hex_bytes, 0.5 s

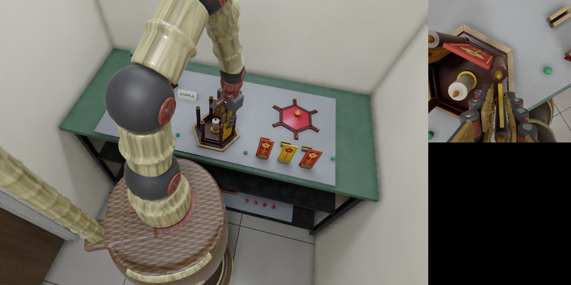R 72 885 661, 0 100 0, 71 0 -70, 15. Base. Camera 1039, 1 84 54, 100 -2 0

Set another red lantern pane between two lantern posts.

80D8105AB800800800DB2800800800
